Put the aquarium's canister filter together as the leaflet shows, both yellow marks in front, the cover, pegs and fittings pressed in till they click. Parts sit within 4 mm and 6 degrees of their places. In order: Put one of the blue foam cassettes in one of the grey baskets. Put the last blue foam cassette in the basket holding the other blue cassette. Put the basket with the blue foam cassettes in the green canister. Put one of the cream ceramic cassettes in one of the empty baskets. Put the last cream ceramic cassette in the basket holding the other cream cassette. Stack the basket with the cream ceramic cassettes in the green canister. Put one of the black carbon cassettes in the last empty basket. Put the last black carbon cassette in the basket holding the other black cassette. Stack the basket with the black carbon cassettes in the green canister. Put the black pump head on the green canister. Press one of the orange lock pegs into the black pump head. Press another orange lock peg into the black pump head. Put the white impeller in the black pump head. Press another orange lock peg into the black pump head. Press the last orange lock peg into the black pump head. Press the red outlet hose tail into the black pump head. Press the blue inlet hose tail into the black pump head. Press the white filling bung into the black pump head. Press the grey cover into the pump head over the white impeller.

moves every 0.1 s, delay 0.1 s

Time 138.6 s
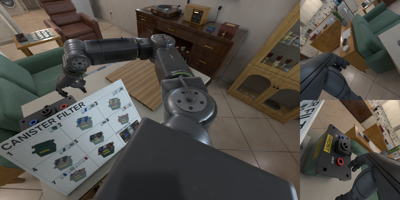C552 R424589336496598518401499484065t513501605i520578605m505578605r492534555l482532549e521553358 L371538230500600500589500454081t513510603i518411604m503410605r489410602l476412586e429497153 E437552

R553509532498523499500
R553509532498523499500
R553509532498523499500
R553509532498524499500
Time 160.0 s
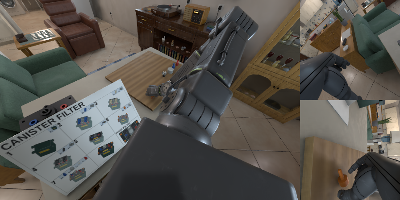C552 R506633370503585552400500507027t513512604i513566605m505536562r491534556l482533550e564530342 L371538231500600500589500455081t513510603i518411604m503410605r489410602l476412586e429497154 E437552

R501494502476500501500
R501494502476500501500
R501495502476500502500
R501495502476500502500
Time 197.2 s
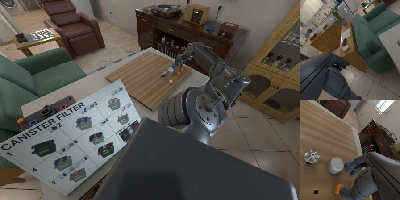C552 R556618424499600500475500597032t513517604i520561605m505562605r492533555l482533550e577571329 L371538231500600500589500455081t513510603i518411604m503410605r489410602l476412586e428497153 E437552

hold
hold
R501499499500500500500
hold
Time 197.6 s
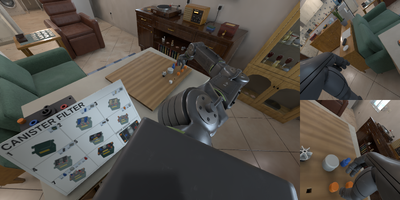C552 R558619425500600500477500597032t513517604i520561605m505562605r492533555l482533550e577570330 L371538231500600500589500455081t513510603i518411604m503410605r489410602l476412586e428497153 E437552

hold
hold
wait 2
R499498497
hold
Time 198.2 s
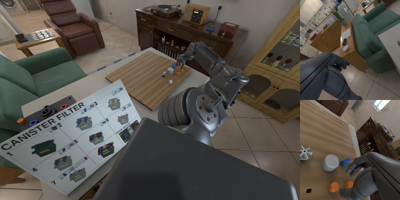C552 R558619425500600500477500597032t513517604i520561605m505562605r492533555l482533550e577570330 L371538231500600500589500455081t513510603i518411604m503410605r489410602l476412586e428497153 E437552

hold
hold
hold
R501509498
R501520498
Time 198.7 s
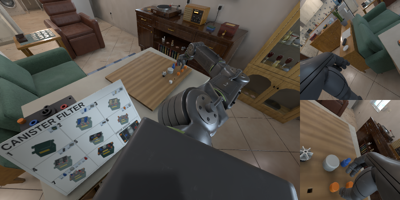C552 R558619425500600500477500597032t513517604i520561605m505562605r492533555l482533550e577571329 L371538231500600500589500455081t513510603i518411604m503410605r489410602l476412586e428497153 E437552

R501530498
R501533499
R501529499
R500521499
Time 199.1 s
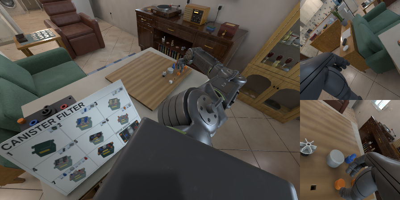C552 R558629425500600500477500597032t513517604i520561605m505562605r492533555l482533550e575573330 L371538231500600500589500455081t513510603i518411604m503410605r489410602l476412586e428497153 E437552

R500512498
hold
hold
hold
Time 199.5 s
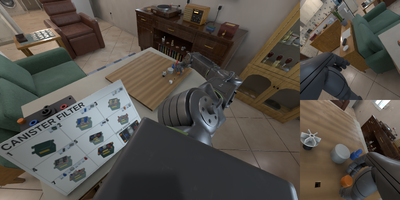C552 R558633425500600500477500597032t513517604i520561605m505562605r492533555l482533550e575574330 L371538231500600500589500455081t513510603i518411604m503410605r489410602l476412586e428497153 E437552

Rt500502500i500498500m500498500
Rt500504500i500496500m500496500
Rm500496500
Rt500503500i500496500m500496500
Rt500503500i500496500m500496500
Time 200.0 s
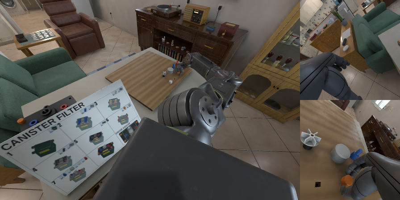C552 R558633425500600500477500597024t513521604i520557605m505557605r492533555l482533550e575574330 L371538231500600500589500455081t513510603i518411604m503410605r489410602l476412586e428497153 E437552

Ri500496500m500496500
Rt500503500i500496500m500496500
Ri500496500m500496500
Rt500498500i500496500m500501500
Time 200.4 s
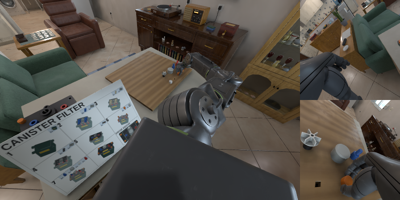C552 R558633425500600500477500597018t513523604i520553605m505554605r492533555l482533550e575574330 L371538231500600500589500455081t513510603i518411604m503410605r489410602l476412586e428497153 E437552

Ri500496500m500501500
Rt500506499i500498499m500497499
Rt501518496i499494498m500491497r500500498l501500499
R501497499t502518495i499494497l501500498
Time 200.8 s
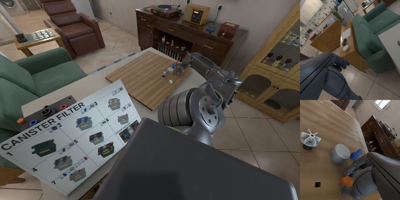C552 R558633425500600500477500597016t513524604i520551605m505553605r492533555l482533549e575574330 L371538231500600500589500455081t513510603i518411604m503410605r489410602l476412586e428497153 E437552

R501491499t502518494i498491496m499491496r500500497
R500481498t502518494m499490495l501500498
R495469495500495500500r500500498l500500498e507494494
R489461490500490500500m500490496r500500498e509494493
